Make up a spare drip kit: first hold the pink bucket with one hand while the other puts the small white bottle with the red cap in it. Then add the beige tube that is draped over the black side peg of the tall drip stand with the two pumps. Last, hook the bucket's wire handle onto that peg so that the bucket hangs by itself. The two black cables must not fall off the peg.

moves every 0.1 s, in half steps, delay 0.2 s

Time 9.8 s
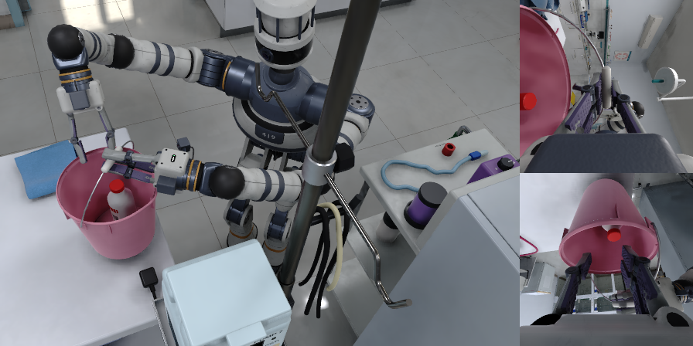C552 R428699416524578442595493530050e425700499 L442689400401497513503400499013e551721424

R458462504470498501500 L473512509491498473500
R475480501 L484518505495498484500
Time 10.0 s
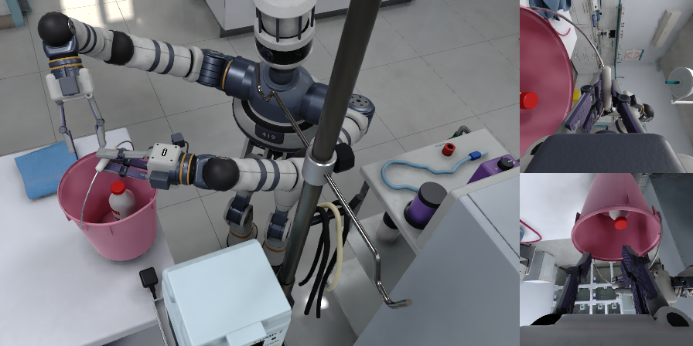C552 R422694417525571434595497532049e424700501 L438690402401509513491400503013e545713430

R493494500494500501500 L494518501
L500512500499500498500
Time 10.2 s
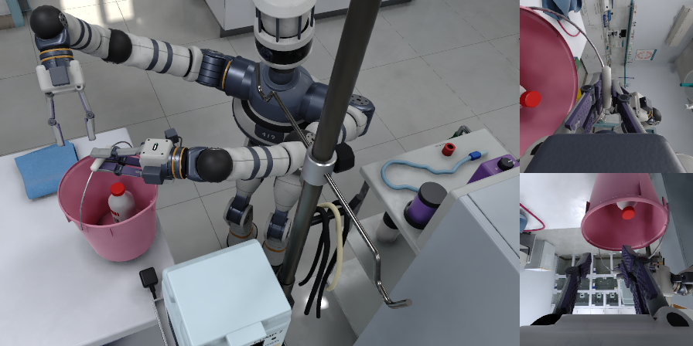C552 R420691418525566429595499532049e423701503 L437691403402516513485401505013e542710433

hold
hold
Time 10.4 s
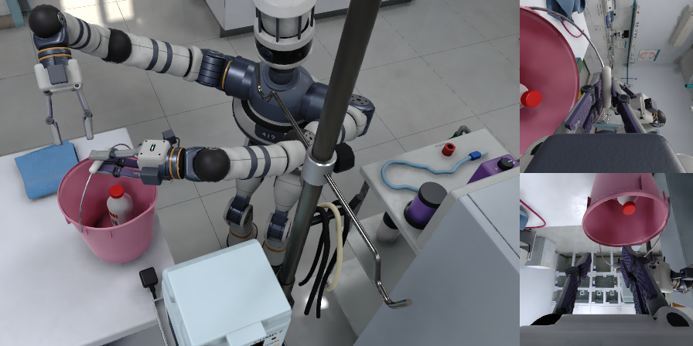C552 R419691417525566429595500533049e422701503 L436693402402517512484401506013e541710434

hold
L502502499502500499528
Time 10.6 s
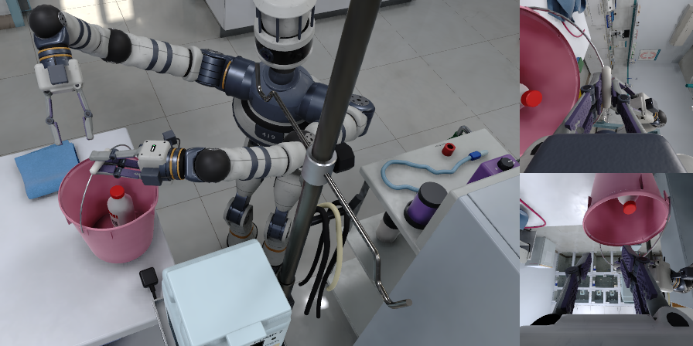C552 R419691418524565428595500532050e422701504 L436694403402517512484402506013e542711434

hold
L500500500
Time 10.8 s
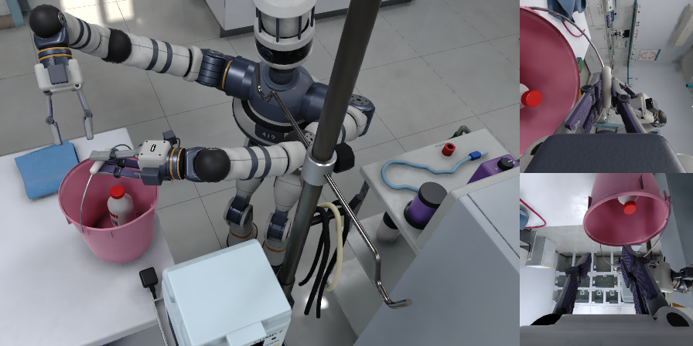C552 R419691417524566428595500532049e422701504 L436694403402517512484402506013e542711434

hold
hold
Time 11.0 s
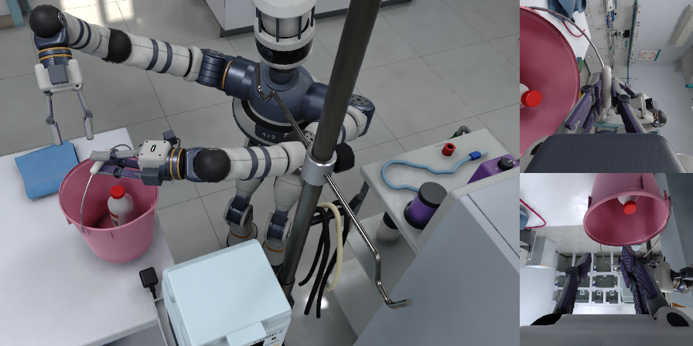C552 R419691417524566429595500532050e422701503 L436694403402517512484402506013e542711434

R500498500
L513496499
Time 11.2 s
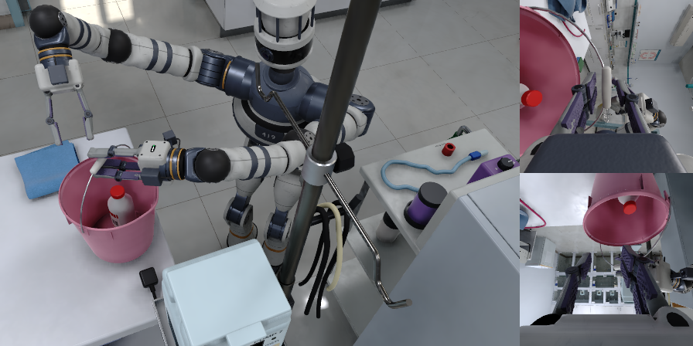C552 R419691417524566429595500532050e422701503 L436694403402517512483402505042e541710434

L548486495
R502500499499498503500 L581480487497498499500
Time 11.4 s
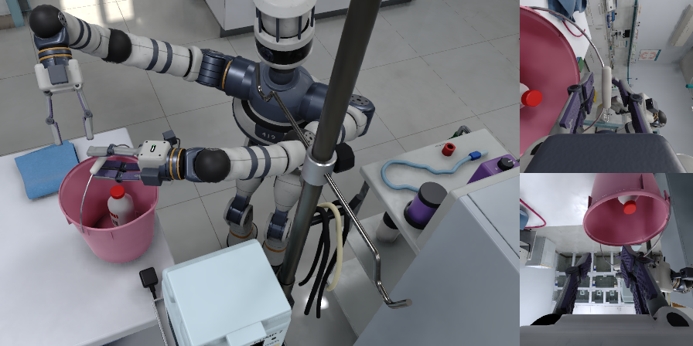C552 R419691417524566429595500533050e422701503 L436694403402517512483402505042e541710434

R505498497493492511500 L591476485492494495500
R506498499487484522500 L582474489487490487497
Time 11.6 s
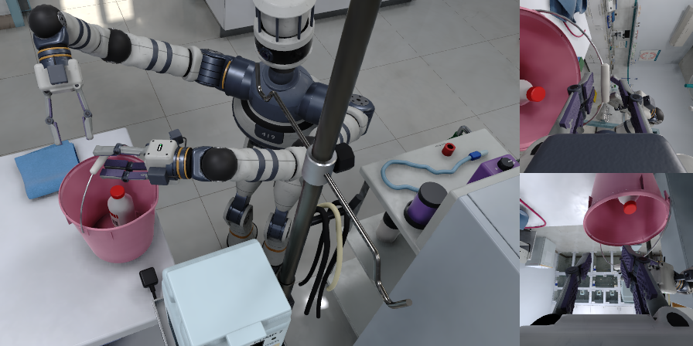C552 R419691417525565429595500533050e422701503 L442692402402517511483402506042e547712430

R504498500483480526500 L570470489483486480500e560458495
R505498497483478526500 L565468487480482477500
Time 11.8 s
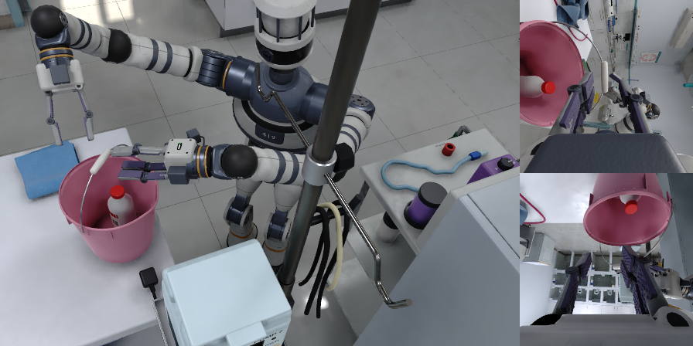C552 R420691417524564427593506536049e422701504 L451690400402520508481402508042e558712424

R507498496481478527500 L564466483477480477500
R507498496481478527497e489518504 L563468484476480475500
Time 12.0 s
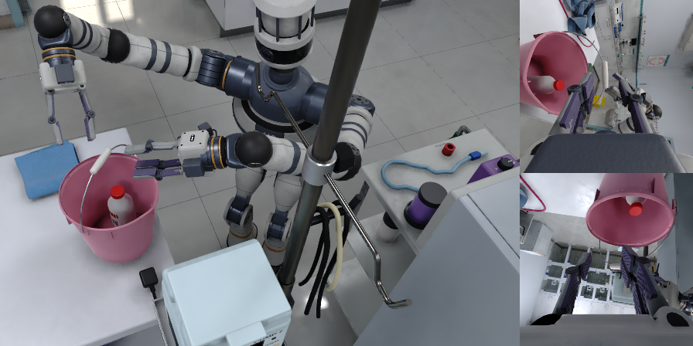C552 R420691417523562425588520544050e420703506 L460685399404529498471405515038e567705423

R506498499481478527497 L561466485477480474500
R505500497482478529500 L559468486477480474497
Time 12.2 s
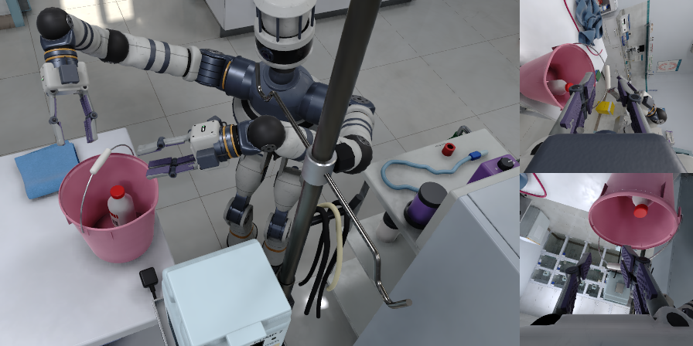C552 R421690416523559423581532548050e419705507 L467682397408536489462410520038e571699425

R507498496482478529500 L561466485479480476500
R507498496483478526500 L562466487477478477500
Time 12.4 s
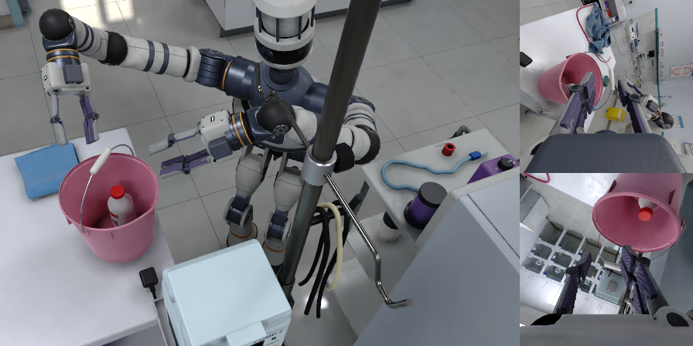C552 R422690416523557421575541552049e419706507 L471680395411542481455414523036e573696426

R508496498483478526500 L561466485476478475500e516462530
R506498499481478527500 L561466485476478475497
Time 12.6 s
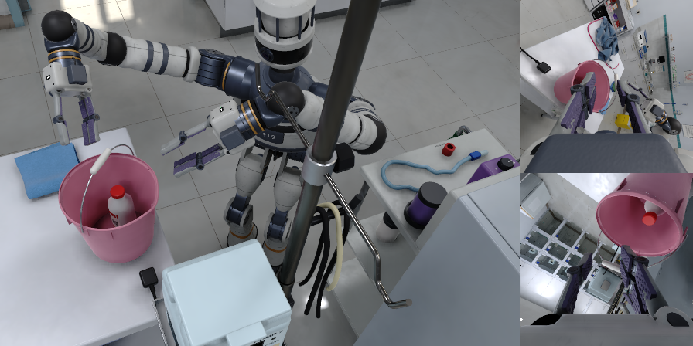C552 R422690416523555420566551554046e418707508 L477676394416547472446420526035e575691429

R505498497481480527500 L561468485479480476500
R507500496483478526500 L563468484477478474500
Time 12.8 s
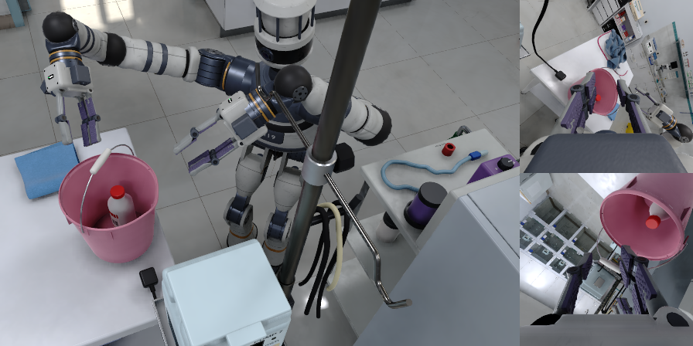C552 R423690415524552418557561556046e417708509 L484673392423551461437427529033e577687432

R508498498483478526500 L563466484476478475500
R505498497481478527500 L561466485476478475497
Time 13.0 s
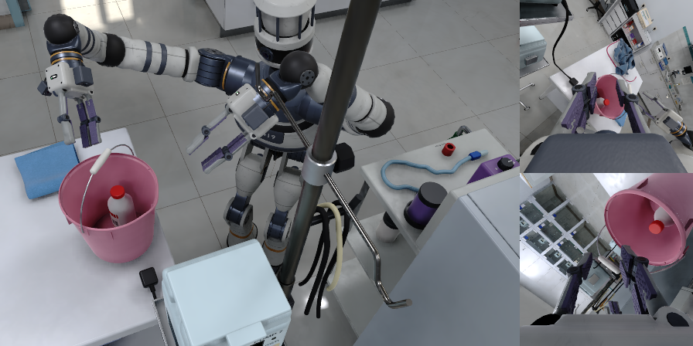C552 R424690415525549417546570555046e416709510 L490669391431554452430435529032e579683435

R505498497481478527500 L561466485477480477500
R507498496482478529500 L561466485479480476500e501480525
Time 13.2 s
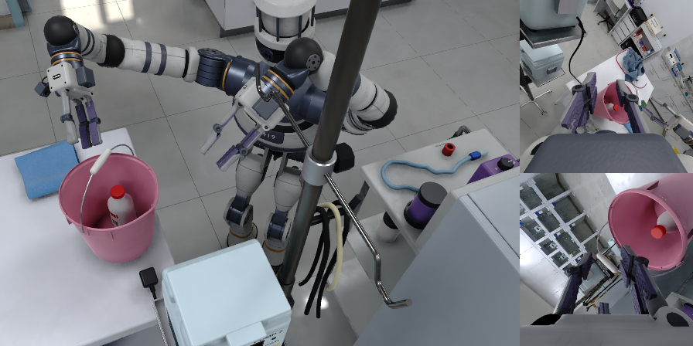C552 R425690415528546416531579553046e416711510 L498665389442555440420447528029e580678440

R508498498482480529500e497514495 L563466484476478475500e500482523
R508498498481480527497 L562466487476478475497
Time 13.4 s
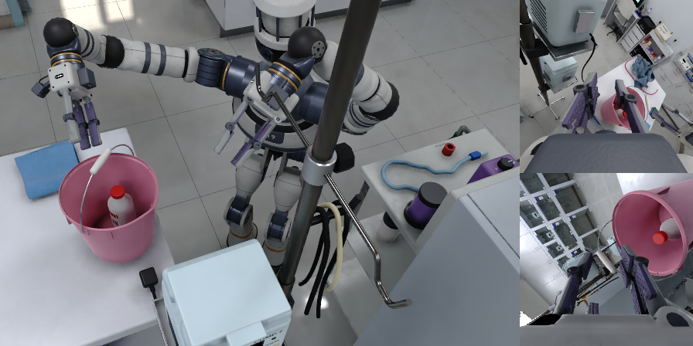C552 R425690414530544415522583551046e415712510 L503662388448554434416453527029e580677442

R507500496483478526500 L562468487477478477500
R508496498483478526500 L561466485477478477500e501490513
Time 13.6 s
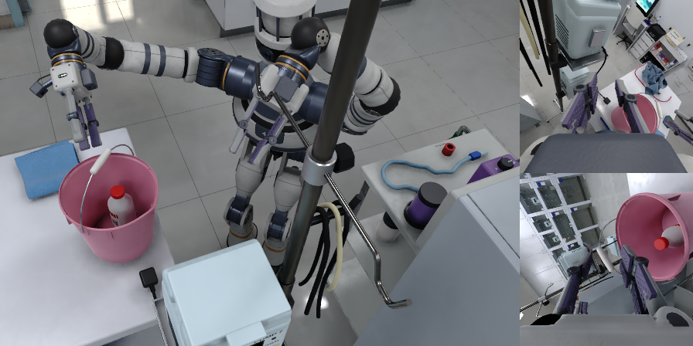C552 R426689414531542415509588547046e415713510 L510659386459552425410463524027e581675444

R508498498483478526500 L561466485477478474500e499496505
R507498496481480527500 L558466484479480476497e500498500
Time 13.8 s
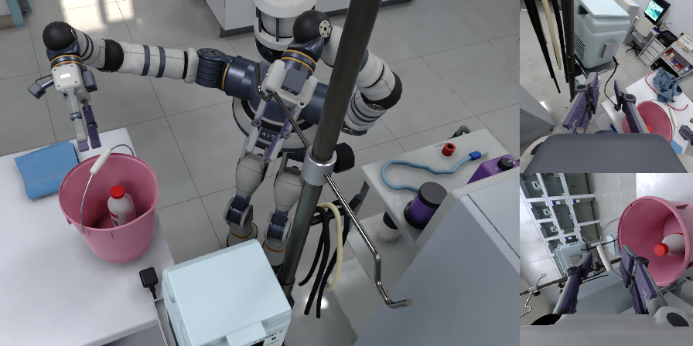C552 R427689414534540415496591541046e415714510 L516655384469548418406472520027e582673447

R507498496481480527500 L558466484477480477500e505496504
R508500498483478526500 L558472480477478477500e507498503
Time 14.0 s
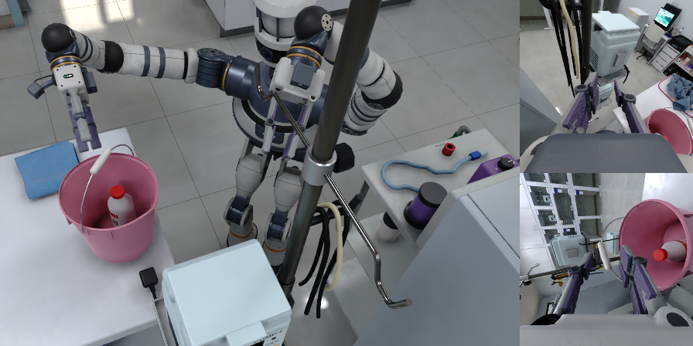C552 R427689413537538415485593535044e415715509 L523651383479544413403482514024e582673447

R508500498485480525500 L544482465482476481500
R505496497485482523500 L527494447487476487500
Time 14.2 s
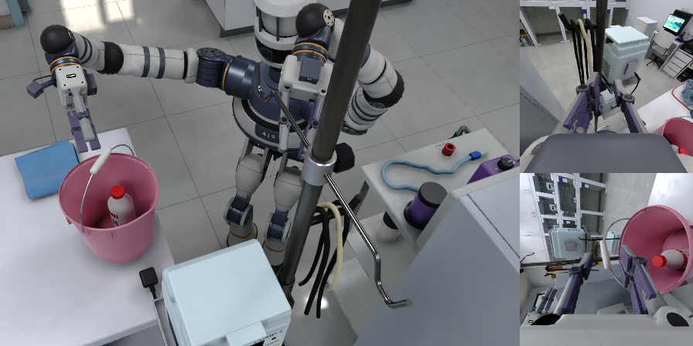C552 R428689413539536415473592527043e415716509 L529648381489538408401491508024e583672447

R503500498490488515500 L507514426493474492500
R501500497495494508500 L494522420496476498500
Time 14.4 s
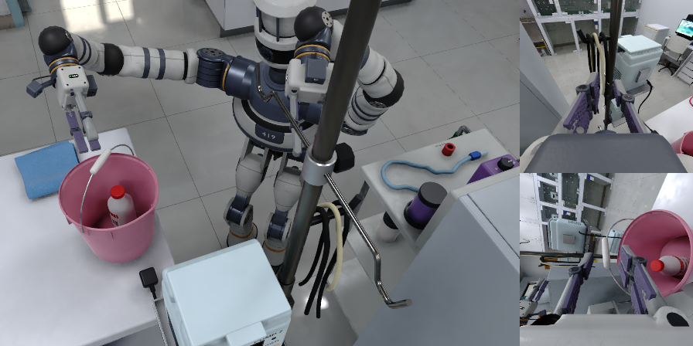C552 R429688413542535416463591520043e415716508 L534646377499533406400498500024e582672448

R500500500498498504500 L490520441497484499500
L493510472497492499500
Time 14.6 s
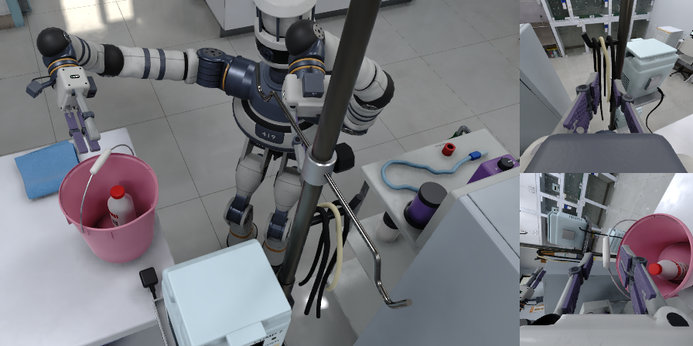C552 R429688413544535417458589515043e415716507 L534648369508532406400500491024e577673447

L498502492
L498500497500500500500
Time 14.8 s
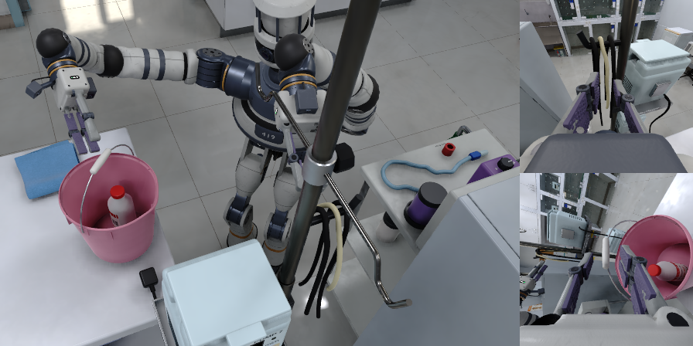C552 R429689413544535417457589515043e415716507 L533650364513531406401500486024e570676446

R499502498 L498502497
hold
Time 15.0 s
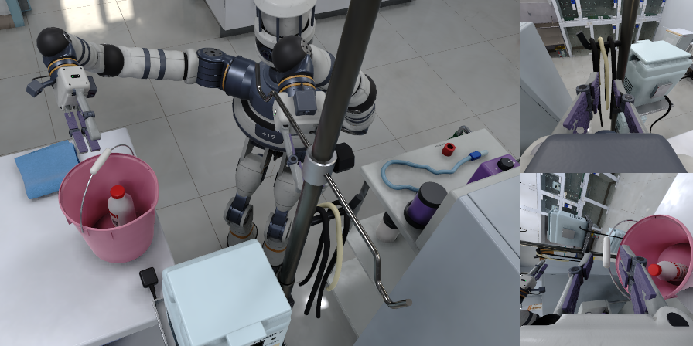C552 R429688413544535417457589514043e415716507 L533650363514531406401500486024e568676446

hold
hold
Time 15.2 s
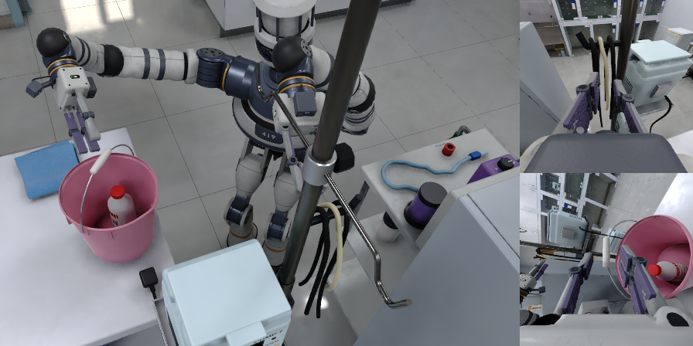C552 R429689413544535417457589515043e415716507 L533650363514531406401500486024e568676446

R511508479500500500496 L502510476
R521518462500500500493 L504518451
R528524449 L506522443
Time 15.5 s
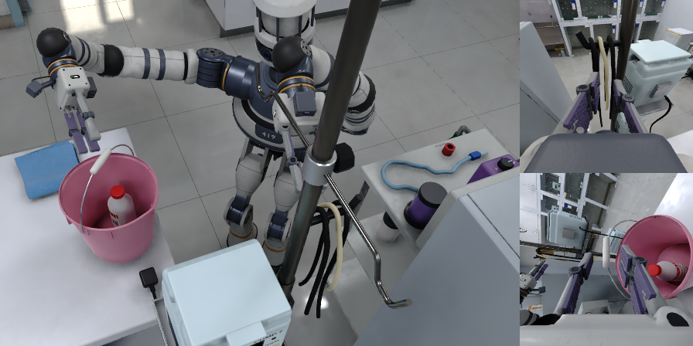C552 R429688412544535417457589514043e415716506 L533650363514531406401500486024e567677445

R524520453 L506514455
R516510472 L503506477
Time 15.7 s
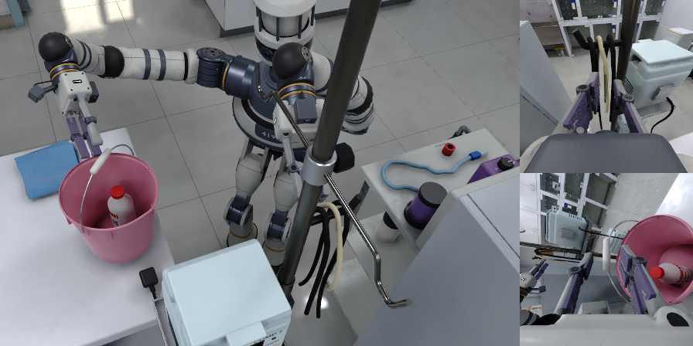C552 R431690409544535417457589515043e416717505 L534652359514531406401500486024e565678444

hold
hold
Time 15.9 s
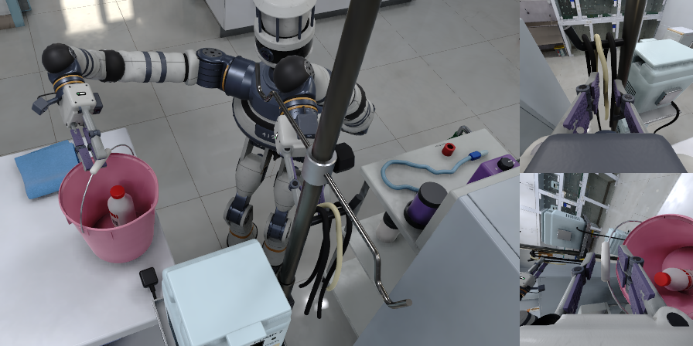C552 R434693403544535417457589515036e417717501 L534654353514532406401500486023e561681443

R498502501500500500464 L500498500500500500476
hold
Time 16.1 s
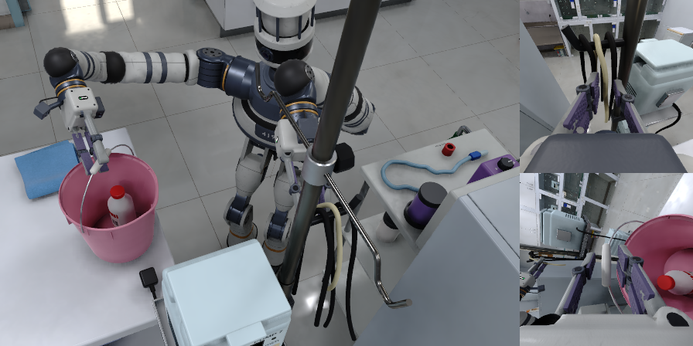C552 R435693402544535417457589515036e417717501 L534654353514531406401500486024e561681443

R500500500
hold
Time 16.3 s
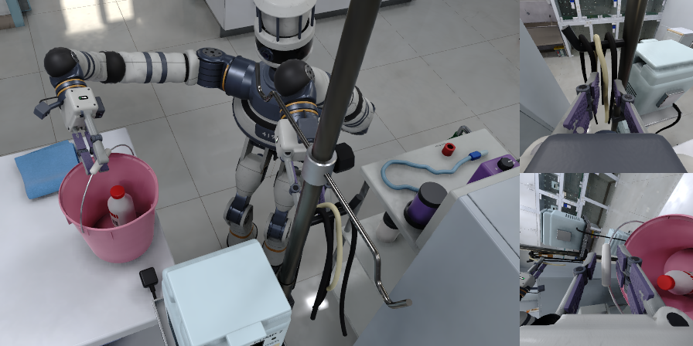C552 R435693402544535417457589515025e417717501 L534654353514531406401500486023e561681443

hold
hold
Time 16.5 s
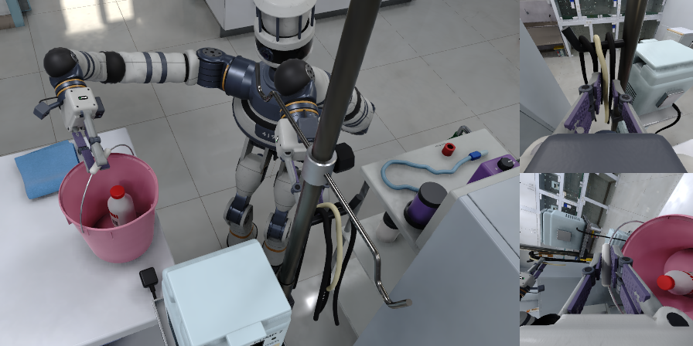C552 R435693402544535417457589514014e417717501 L534654353514531406401500486008e561681443

R498500501501500497500 L500498500497498499500
R487502505496500486500 L496482505487494498500
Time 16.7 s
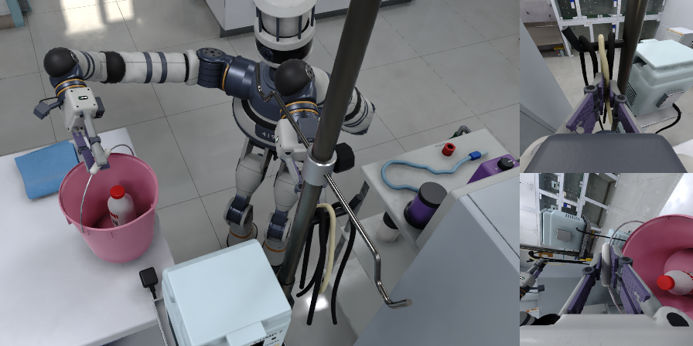C552 R435693402544535417457589514014e417717501 L534654353514531406401500486006e561681443

R476504510491500473500 L493464511476490495500
R468506512490500467500 L490452518471490494500
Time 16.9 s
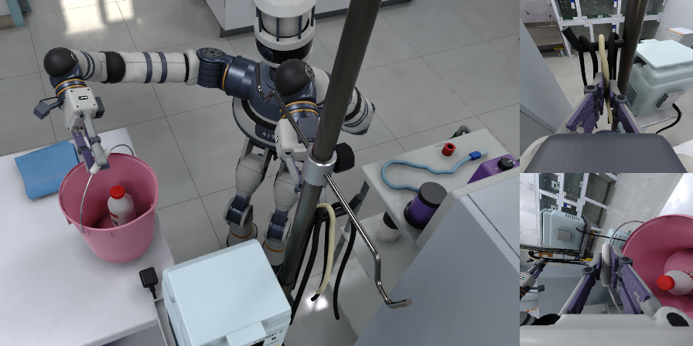C552 R434693403544534417458590514014e416718502 L534653352515530406401500485006e561681443

R468508509490500467500 L491450520471490494500
R468510509490500467500 L490448522470488492500
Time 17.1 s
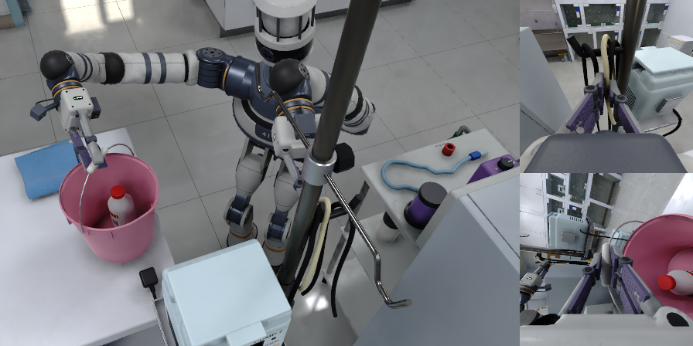C552 R431693404548525416468594510014e415722504 L533649354519520404402501481006e562680444

R469512511490500467500e488530530 L487442529470488492500
R469514511490500467500e489526532 L481436539469490491500
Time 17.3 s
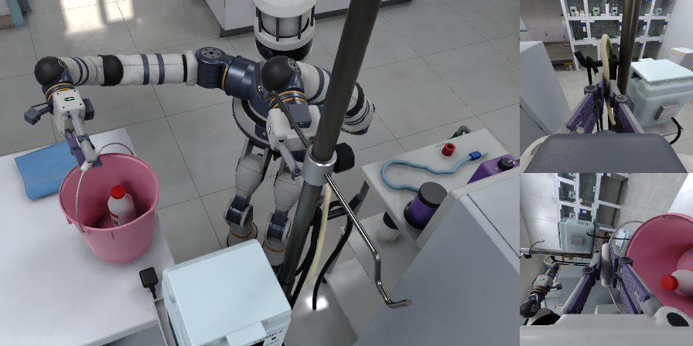C552 R429694404550518415477597508014e414724505 L533645355522513403402500478006e562679445

R472514512491500468500 L480432544469490491500
R474516511492500470500 L481432546470490492500
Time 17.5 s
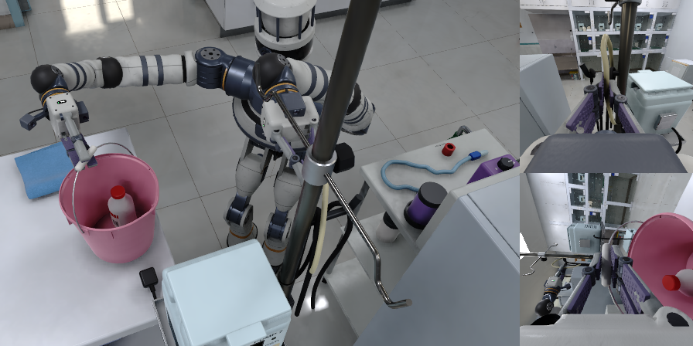C552 R425696406551505414493600502014e412729510 L531638359527499404404501473006e558678448

R477516509494498474500 L481438542473492493500
R484512505496498481500 L485458530481496495500
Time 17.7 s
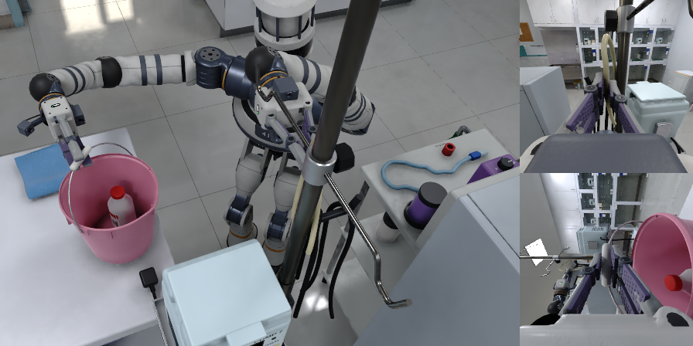C552 R423697406551498414502600499014e412731512 L529632363529490405404501471006e556679449

R492506502 L492480514491498496500
R498502501499500498500
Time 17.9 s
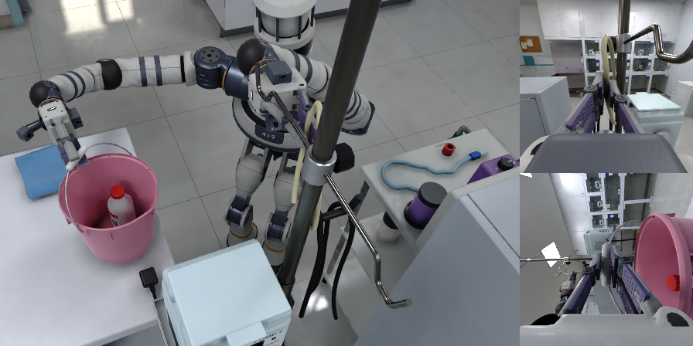C552 R420699408551488415514599495014e411736514 L527624369532479408405500468006e551680453

R498500501
L499500498
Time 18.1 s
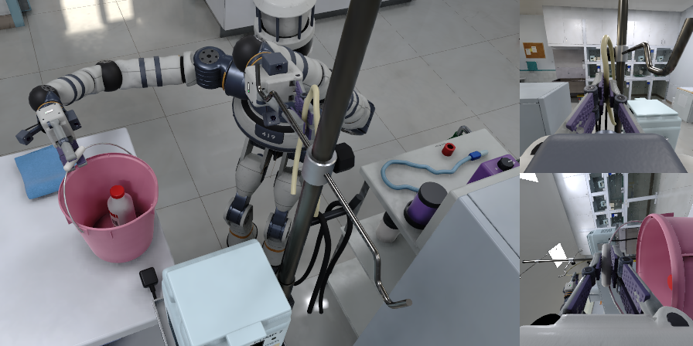C552 R419699408551487415516599494014e411736514 L526623370532476408406500467006e550680453

hold
hold
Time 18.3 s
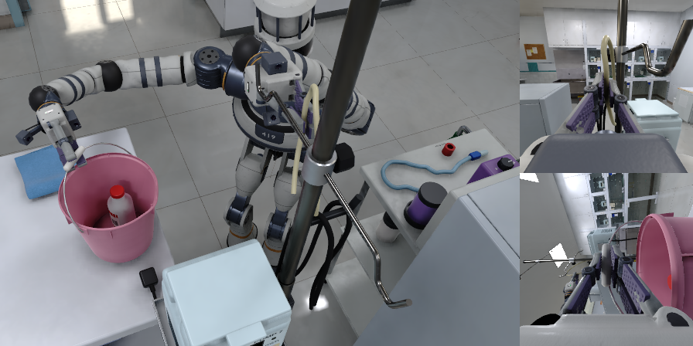C552 R419699408551486415517598494014e411736514 L526623370532476408406500467006e550680453

hold
hold
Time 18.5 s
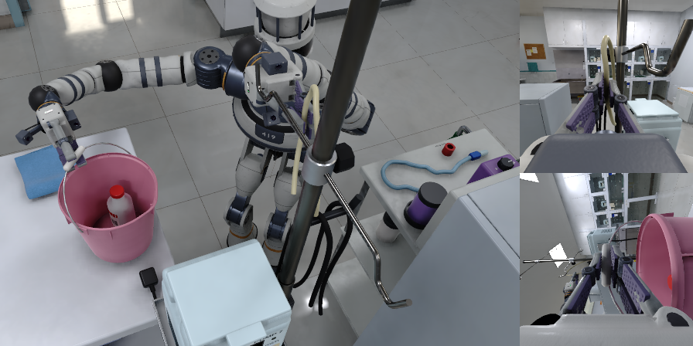C552 R419699408551487415516599494014e411736514 L526623369532476408406500467006e549681453

hold
hold
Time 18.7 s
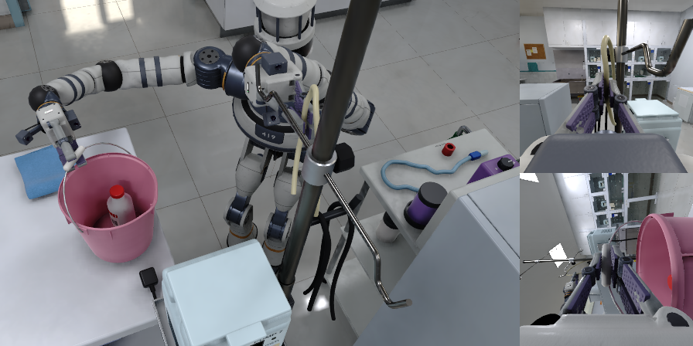C552 R419699408551487415516599494014e411736514 L526623369532476408406500467006e549681453

hold
hold
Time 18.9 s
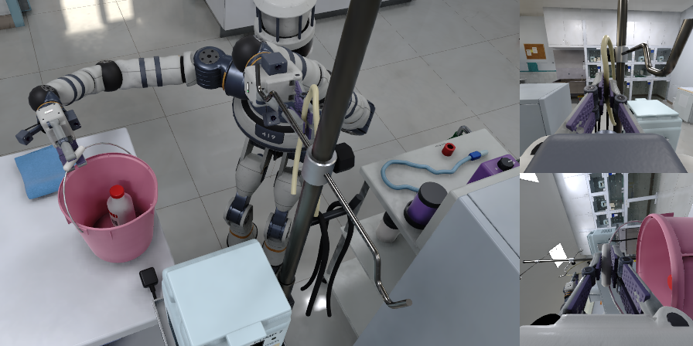C552 R419699408551487415516599494014e411736514 L526623369532476408406500467006e549681453

hold
hold
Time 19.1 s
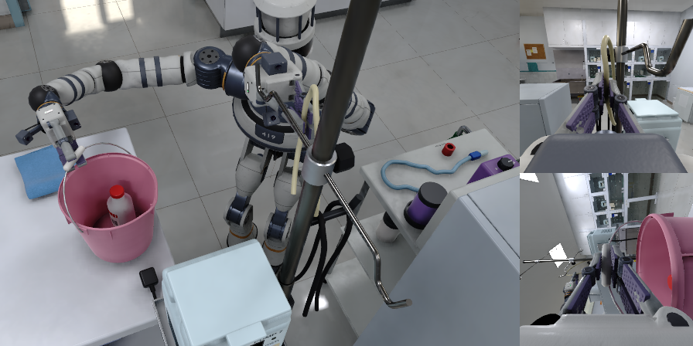C552 R419699408551487415516599494014e411736514 L526623369532476408406500467006e549681453

hold
hold
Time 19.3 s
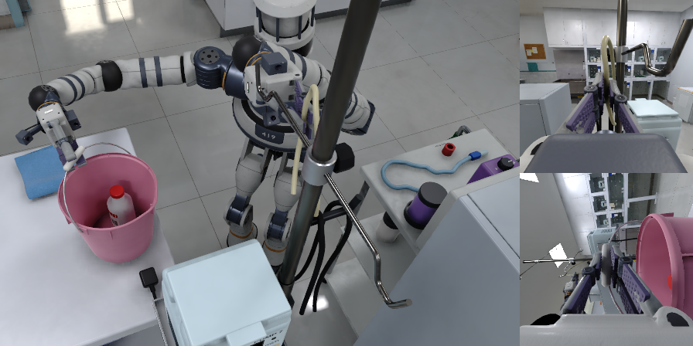C552 R419699408551487415516599494014e411736514 L526623369532476408406500467006e549681453

hold
hold
